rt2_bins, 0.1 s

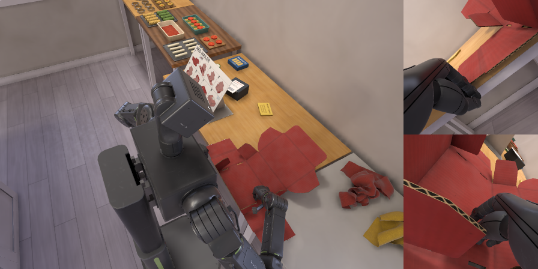R 397 -86 831, 5 4 -100, 26 96 5, 0, tips 12 52 100, 19 36 100, 3 39 101, -11 42 102, -23 43 91. L 304 248 807, 42 2 -91, -91 -5 -42, 0, tips 12 -34 105, 18 -42 106, 4 -40 105, -11 -42 102, -24 -44 92. Base. Camera -66 -405 1884, 30 57 -77, 89 -46 1

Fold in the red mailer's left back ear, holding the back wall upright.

0 128 128 128 128 128 128 255 127 127 128 128 129 127 128 128 128 128 128 128 128 128 128 128 128 128 128 128 128 254 129 127 128 128 128 128 128 128 128 128 128 128 128 128 128 128 128 128
